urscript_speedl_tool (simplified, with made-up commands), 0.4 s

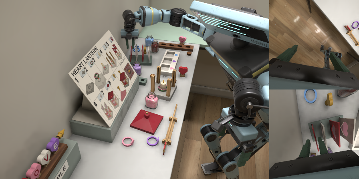R -50 777 1460, 1 100 1, 99 -1 -11, 27. L 282 621 494, 0 100 0, -22 0 97, 110. Base. Camera 889, -2 61 79, 100 3 0

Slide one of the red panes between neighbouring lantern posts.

right: speedl(in_tool([0.000, 0.000, 0.046, 0.00, 0.00, 0.00]), a=5)
right: rq_move(195)
left: speedl(in_tool([0.000, 0.000, 0.000, 0.00, 0.00, 0.00]), a=5)
left: rq_move(0)
set_base([0.000, 0.000, 0.000])
